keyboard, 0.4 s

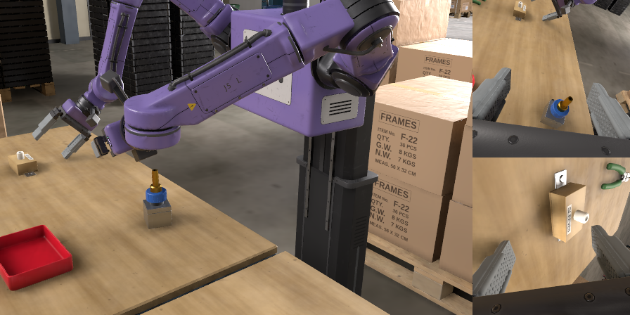R -492 466 1306, -69 68 -26, -49 -70 -52, 94. L -199 304 879, -39 42 82, 85 -20 50, 94. Base. Camera 520, 0 36 93, 100 0 0

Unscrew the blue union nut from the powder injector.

R> d6 r31 s5 k4 q1 l5
